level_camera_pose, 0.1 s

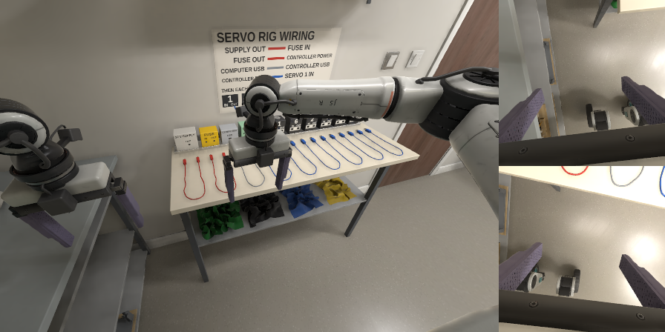R 18 370 369, -3 100 6, 94 1 34, 128. L -320 369 245, -3 100 7, 94 0 34, 128. Base. Head -20 38. Camera 508, 0 61 79, 100 0 0
R504593342497600506594501534128 L420592311497600507594500534128 B500500500 E500500

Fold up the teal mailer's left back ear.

B501500515
